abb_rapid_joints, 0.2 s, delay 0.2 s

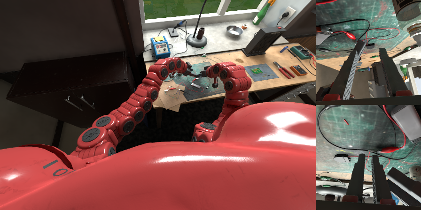R joints 22 11 29 27 74 -32 -4, 609 -396 12, 57 4 -82, -7 100 0, 12. L joints 3 21 -26 9 8 -22 -44, 618 -350 43, 21 -76 -62, 98 20 8, 40. Torso joints 505. Camera 146 -14 589, 44 -8 -89, -18 -98 0
T_ROB_R: MoveAbsJ [21.7,11.1,29.2,27.1,74.0,-32.0,-3.6], vmax, fine, tool0;
T_ROB_R: g_MoveTo 11.5;
T_ROB_L: MoveAbsJ [3.3,20.9,-26.3,9.0,7.9,-21.6,-43.9], vmax, fine, tool0;
T_ROB_L: g_MoveTo 40.0;
Set_torso [505.1];

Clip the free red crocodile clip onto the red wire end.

T_ROB_R: MoveAbsJ [21.4,10.9,29.3,27.1,73.7,-31.8,-3.5], vmax, fine, tool0;
